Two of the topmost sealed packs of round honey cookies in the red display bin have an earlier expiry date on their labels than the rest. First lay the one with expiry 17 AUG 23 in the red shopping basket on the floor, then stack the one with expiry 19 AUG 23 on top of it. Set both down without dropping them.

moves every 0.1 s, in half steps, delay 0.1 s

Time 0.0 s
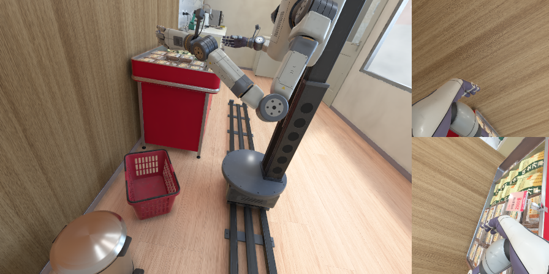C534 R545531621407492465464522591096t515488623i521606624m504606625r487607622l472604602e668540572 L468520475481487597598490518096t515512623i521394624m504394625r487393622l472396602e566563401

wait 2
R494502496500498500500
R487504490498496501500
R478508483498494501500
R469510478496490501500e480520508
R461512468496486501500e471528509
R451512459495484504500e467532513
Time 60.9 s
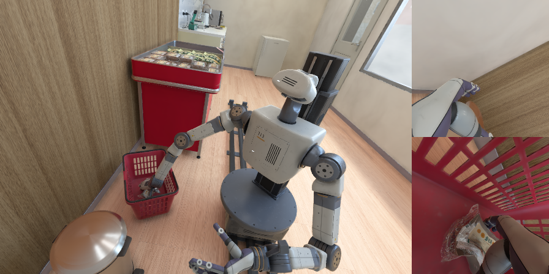C534 R437772471520590538403512523096t515481619i521613620m504614621r487614618l472609599e489655471 L518637317416487553554490583096t515512623i521394624m504394625r487393622l472396602e640680338

R500468500
hold
hold
hold
hold
hold
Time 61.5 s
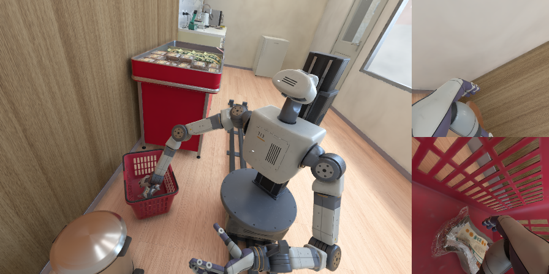C534 R437766471520590538403512523096t515481619i521613620m504614621r487614618l472609599e485648476 L518637317416487553554490583096t515512623i521394624m504394625r487393622l472396602e640680338

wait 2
R500458500
R500414500e471422551
R498380501e468398565
R500378500
R500376500
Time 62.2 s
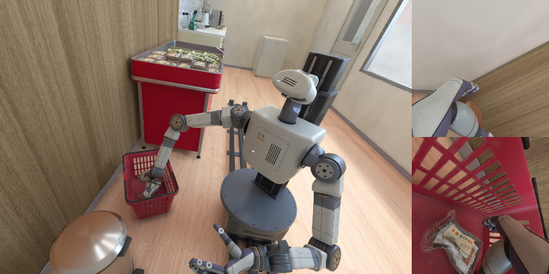C534 R437750471520590538403512523096t515481619i521613620m504614621r487614618l472609599e481637483 L518637317416487553554490583096t515512623i521394624m504394625r487393622l472396602e640681338

R498374501
R500376500
R500376500t500497498i500506496m500505496r500505496l500504497e514436561
R500376500499496498500t500494497m500506496r500506496e521442563
R499376498500490500500t498495497l500505496e524448559
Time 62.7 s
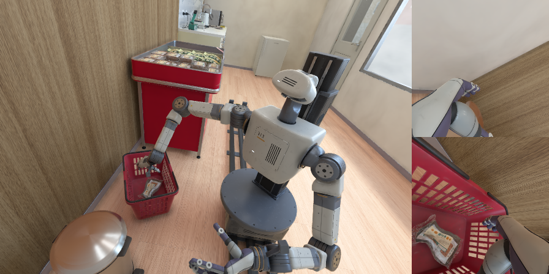C534 R437720471520590538403512522096t515479618i521616618m504616619r487617616l472611598e482619500 L518637317416487553554490583096t515512623i521394624m504394625r487393622l472396602e640681338

R500378494501480502500l500504496
R500378489501470502500t501499499
R498376486499466503500
R497376482500464504500
R497380475500466504500
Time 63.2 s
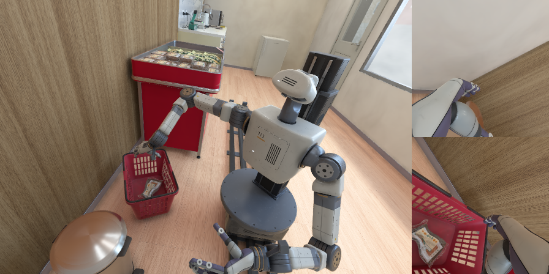C534 R437690468510591541400510502096t515475616i521619616m504619617r487620614l473613596e490609515 L518637317416487553554490583096t515512623i521394624m504394625r487393622l472396602e640680338

R495382472501466504500
R494382470501466502500
R494382468499466503500l499503497
R494382468500466504500
R492382469500464504500
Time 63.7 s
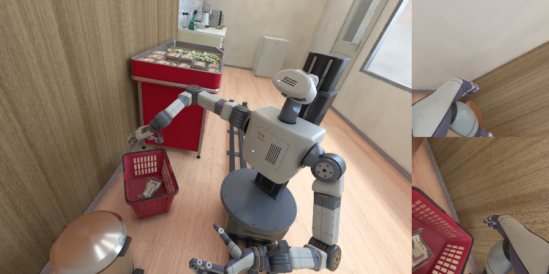C534 R435661461495591541404506473096t515475616i521619616m504619617r487620614l473613596e496606523 L518637317416487553554490583096t515512623i521394624m504394625r487393622l472396602e640680338

R494384468500464504500
R494384468500466504500
R494382468500466504500
R491382467500466504500e490476485
R492382469499466503500e489470483
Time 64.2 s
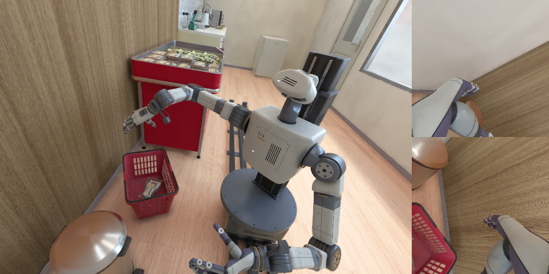C534 R433632454479590537416503446096t515475616i521619616m504619617r487620614l473613596e496604523 L518637317416487553554490583096t515512623i521394624m504394625r487393622l472396602e640680338

R494386468499466503500
R496402474500470504500
R496424480501478504500
R496458489501488502500
R498482494
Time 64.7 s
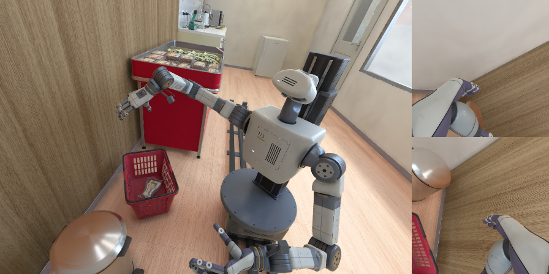C534 R431609447469590531431501428096t515475616i521619616m504619617r487620614l473613596e493598519 L518637317416487553554490583096t515512623i521394624m504394625r487393622l472396602e640680338

hold
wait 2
R500498500 L502498499
R500490500e501490502 L502490499e502490499
R500478500e501476502 L500478500e500478500
R500466500e501464502 L500464500e500464500
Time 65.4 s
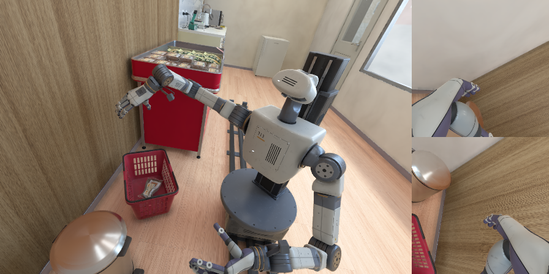C534 R431607447468590531431500427096t515475616i521619616m504619617r487620614l473613596e493596518 L518637317416487553554490583096t515512623i521394624m504394625r487393622l472396602e640680337

R500456500e500456500 L500456500e498456501
R500446500e499452498 L500446500e497452499
R500442500e499450498 L500442500e495452498
R500448500e499452498 L500446500e496454500
R500452500e500452500 L500452500e498454501
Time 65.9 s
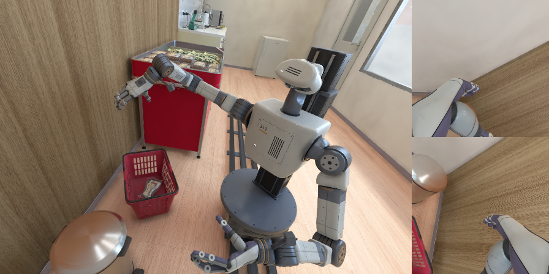C534 R431596447468590530431500427096t515475616i521619616m504619617r487620614l473613596e493586518 L518625317416487553554490583096t515512623i521394624m504394625r487393622l472396602e640670337

R500454500e500454500 L500454500e500454500
R500456500e501456502 L500458500e502454499
R500456500e500456500 L500456500e500454500
R500454500e500454500 L500454500e500454500
R500454500e500454500 L500454500e500454500
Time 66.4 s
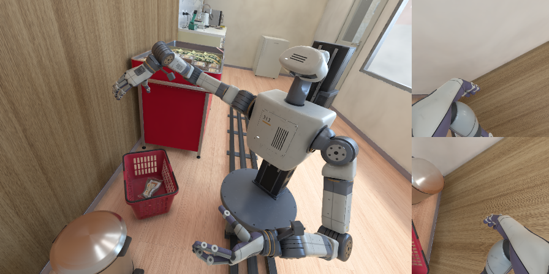C534 R431585447468590531431500427096t515475616i521619616m504619617r487620614l473613596e492575518 L518614317416487553554490583096t515512623i521394624m504394625r487393622l472396602e640659337

R500454500e500454500 L500454500e500454500
R500454500e500454500 L500456500e500454500
R500454500e500454500 L500454500e500454500
R500456500e501456502 L500456500e500454500
R500456500e501454502 L500456500e500454500
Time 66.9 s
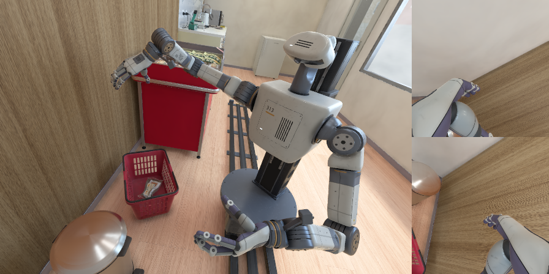C534 R431573447468590531431500427096t515475616i521619616m504619617r487620614l473613596e492563518 L518603317416487553554490583096t515512623i521394624m504394625r487393622l472396602e639648337

R500458500e501456502 L500456500e500454500
R500454500e500454500 L500456500e500454500
R500454500e500454500 L500456500e500454500
R500460500e501458502 L500462500e503456501
R500472500e501464504 L500472500e507458501
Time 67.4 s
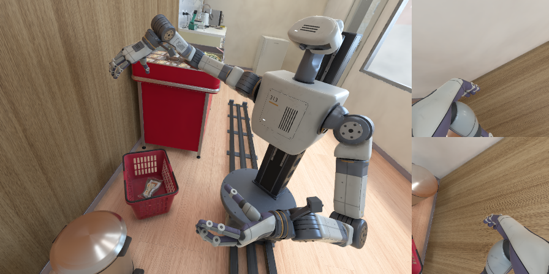C534 R431562447468590531431500427096t515475616i521619616m504619617r487620614l473613596e492552518 L518592317416487553554490583096t515512623i521394624m504394625r487393622l472396602e640637337

R500484500e501478504 L500484500e505472502
R500496500
hold
hold
hold
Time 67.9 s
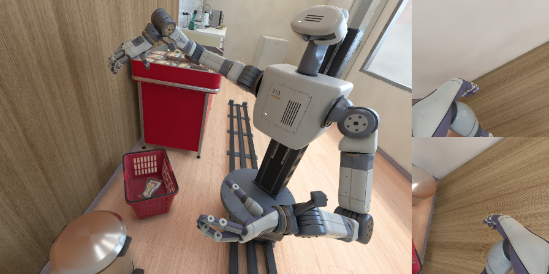C534 R431559447468590531431501427096t515475616i521619616m504619617r487620614l473613596e493548519 L518589317416487553554490583096t515512623i521394624m504394625r487393622l472396602e641631338

hold
R498498501 L498498501 B500499499
B497497493
R498500501 B492493483
B487487471
B482481460
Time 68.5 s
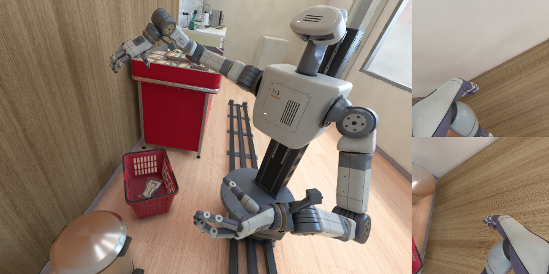C534 R431559452469590532430501429096t515475616i521619616m504619617r487620614l473613596e495548523 L515588321417486555556490582096t515512623i521394624m504394625r487393622l472396602e638631339

B477476450
B473472441
B471466434
B471461428
B470457423
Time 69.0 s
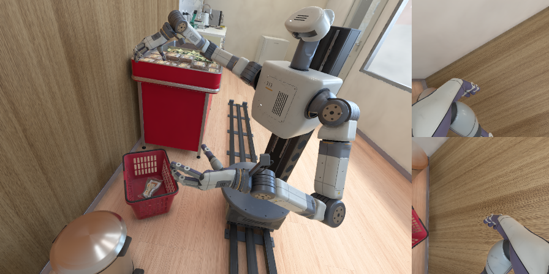C534 R440558504475590537417500443096t515475616i521619616m504619617r487620614l473613596e515548561 L497588359429486569571490570096t515512623i521394624m504394625r487393622l472396602e621631353

B471454419
B474451419
B478450420
B481452424
B485454428
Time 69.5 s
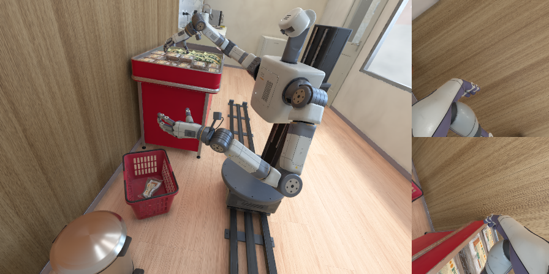C534 R464559580487590542405500470096t515475616i521619616m504619617r487620614l473613596e554548612 L478588424452487587588490547096t515512623i521394624m504394625r487393622l472396602e595631383

B489457434
B492462441
B495468450
B497475460
B499482472
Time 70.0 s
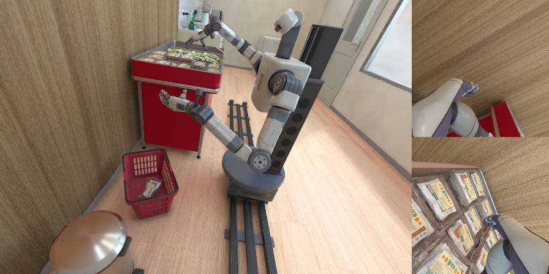C534 R494559634497590544400500492096t515475616i521619616m504619617r487620614l473613596e588548645 L471588480474487596596490525096t515512623i521394624m504394625r487393622l472396602e575631412

B500490483
L499502496
hold
hold
hold
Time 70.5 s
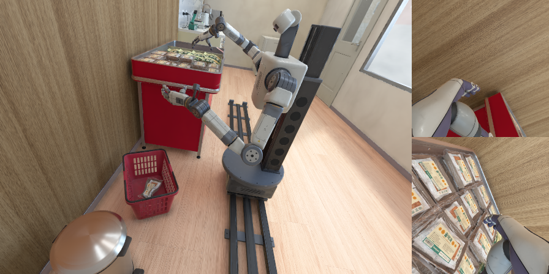C534 R502559645499590544400500498096t515475616i521619616m504619617r487620614l473613596e597548651 L470588493479487597598490520096t515512623i521394624m504394625r487393622l472396602e570631419

hold
hold
hold
R497520499
R497544497498500501500
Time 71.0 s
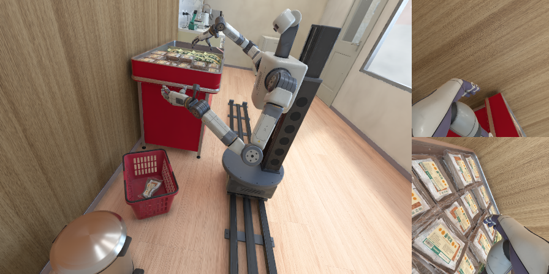C534 R502559645500590544400500498096t515475616i521619616m504619617r487620614l473613596e596548651 L470588493479487597598490520096t515512623i521394624m504394625r487393622l472396602e571631419

R495574493
R493590494498500501500
R496598495498500501500
R497598497
R499580498498500501500
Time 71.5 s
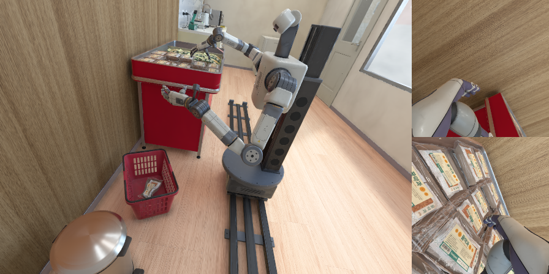C534 R501578644499590543400500498096t515475616i521619616m504619617r487620614l473613596e600552652 L470588493479487597598490520096t515512623i521394624m504394625r487393622l472396602e571631419

R500560500t500502501i500493504m500494504r500493504l499492506
R500540500t500512507i500487508m500488508r500487508l500483511
R500532500i500488507m500488507r500487507l500485509
R500520500t500510505i500487505m500487504r500488504l500491505
Rt500512503i500485503m500487501r500488501l500489504
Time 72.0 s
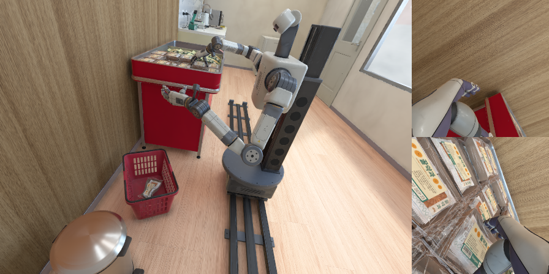C534 R500590644499591542400499498096t515483621i521609623m504608625r487608621l473596606e602555652 L470588493479487597598490520096t515512623i521394624m504394625r487393622l472396602e571631419

Rt501515503m500488500r500487500l500489502
Rt501502501i500504499m500487501r500487500
Rt501497500m500487501r500492501l500495500
Rt501502501i501491502m501498501r500498501l500505500
Rt501518504i500481503m501496500r501496501l500510499
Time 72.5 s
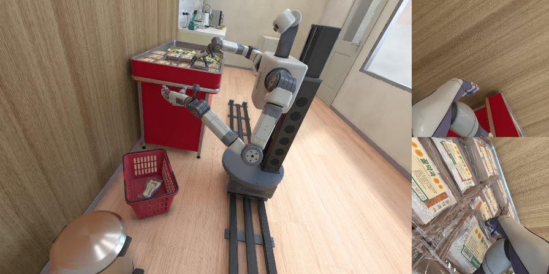C534 R500590644498591542400499498096t514483621i520607623m503597625r487597621l473584609e602555652 L470588493479487597598490520096t515512623i521394624m504394625r487393622l472396602e571631419

Rt501530505i500477503m501493500
Rt501533504i500479502m500491500l500503499
Rt501534504i500477500m500487500l500497501
Rm500488499l500496501
Rt502528502i500481499l500496501
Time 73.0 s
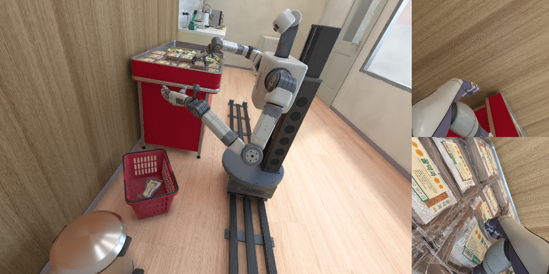C534 R500590644498591542400499498077t514499626i520591626m504592625r488597622l473590609e602555652 L470588493479487597598490520096t515512623i521394624m504394625r487393622l472396602e571631419

Rt502527501i500483499m500491499r500496500l500498500
Rt502527500m500491499l500499500
Ri500484499r500495501l500499500
Ri500484499m500491499l500499500
Rt502526499i500484499l500498500
Ri501484499m500491499r500496500
hold
Rt501526498i500483499m500490499l500499500
Ri500483499r500495500
Rl500499500
Rt501526498i501482499m500490499l500499500
Rr500495501l500499500
Rm500490499l500498500
Ri500482498
Rt501526497m500490499
hold
